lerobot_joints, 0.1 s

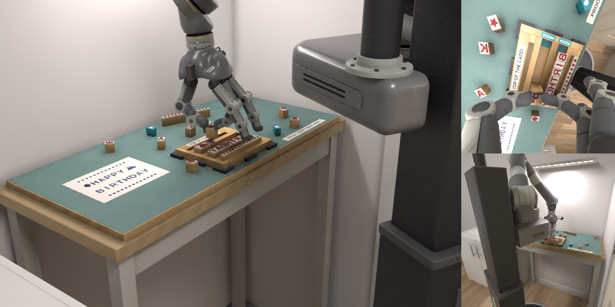R joints -68 50 -46 120 40 49 113, 436 196 943, -9 -8 -99, -77 -63 12, 14, tips 0 -21 158, 30 95 176, 0 16 161, -30 95 176. Torso joints 902. Base. Camera -675 661 1387, 84 -38 -39, -42 -91 -1
{"j1.pos": -67.5, "j2.pos": 50.3, "j3.pos": -45.8, "j4.pos": 119.5, "j5.pos": 40.3, "j6.pos": 49.2, "j7.pos": 112.9, "grip.pos": 9, "thumb_x.pos": 0.0, "thumb_y.pos": -21.2, "thumb_z.pos": 157.9, "index_x.pos": 30.3, "index_y.pos": 95.2, "index_z.pos": 175.8, "middle_x.pos": 0.0, "middle_y.pos": 16.4, "middle_z.pos": 160.5, "ring_x.pos": -30.3, "ring_y.pos": 94.6, "ring_z.pos": 176.5, "t1.pos": 901.5, "forward.pos": 0.0, "left.pos": 0.0, "turn_left.pos": 0.0}

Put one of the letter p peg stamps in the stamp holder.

{"j1.pos": -66.2, "j2.pos": 52.0, "j3.pos": -47.4, "j4.pos": 118.9, "j5.pos": 42.5, "j6.pos": 51.9, "j7.pos": 118.7, "grip.pos": 0, "thumb_x.pos": 0.0, "thumb_y.pos": -16.5, "thumb_z.pos": 155.6, "index_x.pos": 30.3, "index_y.pos": 94.8, "index_z.pos": 176.0, "middle_x.pos": 0.0, "middle_y.pos": 8.5, "middle_z.pos": 156.8, "ring_x.pos": -30.3, "ring_y.pos": 94.5, "ring_z.pos": 176.6, "t1.pos": 901.5, "forward.pos": 0.0, "left.pos": 0.0, "turn_left.pos": 0.0}
